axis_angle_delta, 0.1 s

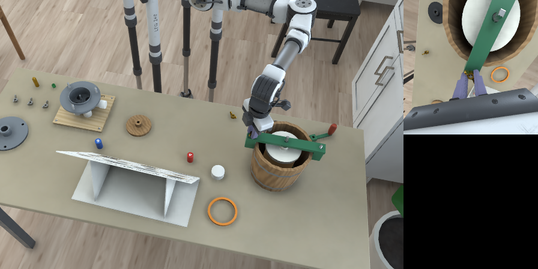R 748 -105 227, 0 0 -100, 99 -12 0, 15. Base. Camera 1238 -642 1278, -45 31 -84, 51 86 4

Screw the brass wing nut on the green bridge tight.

position: 0.1 0.0 0.0; rotation: 0.00 0.00 -1.00 11.0; gripper: 0.9
base: 0.0 0.0 0.0
